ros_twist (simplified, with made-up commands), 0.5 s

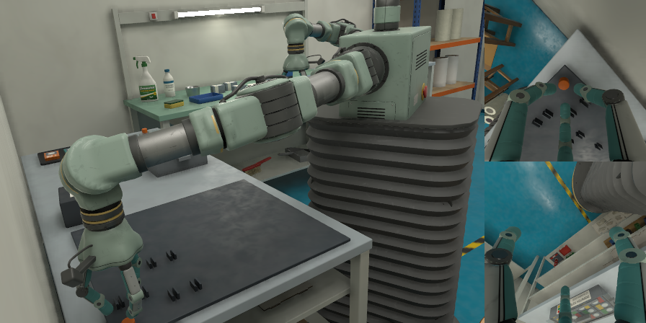R 385 -203 199, 0 0 -100, 10 100 0, 142, tips 0 -82 147, 71 41 147, -71 41 147. L 224 805 60, 0 -1 -100, 67 74 0, 33, tips 0 24 147, 21 -12 147, -21 -12 147. Base. Camera -249 1122 478, 53 -78 -34, -84 -54 -8

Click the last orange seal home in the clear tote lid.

right_twist: {linear: {x: 0.000, y: 0.000, z: 0.000}, angular: {x: 0.00, y: 0.00, z: 0.00}}
right_gripper: {position: 0.142}
right_thumb: {thumb_x: 0.000, thumb_y: 0.000, thumb_z: 0.000}
right_index: {index_x: 0.000, index_y: 0.000, index_z: 0.000}
right_middle: {middle_x: 0.000, middle_y: 0.000, middle_z: 0.000}
left_twist: {linear: {x: 0.001, y: 0.001, z: -0.005}, angular: {x: 0.00, y: 0.00, z: 0.00}}
left_gripper: {position: 0.033}
left_thumb: {thumb_x: 0.000, thumb_y: 0.000, thumb_z: 0.000}
left_index: {index_x: 0.000, index_y: 0.000, index_z: 0.000}
left_middle: {middle_x: 0.000, middle_y: 0.000, middle_z: 0.000}
cmd_vel: {linear: {x: 0.000, y: 0.000}, angular: {z: 0.000}}
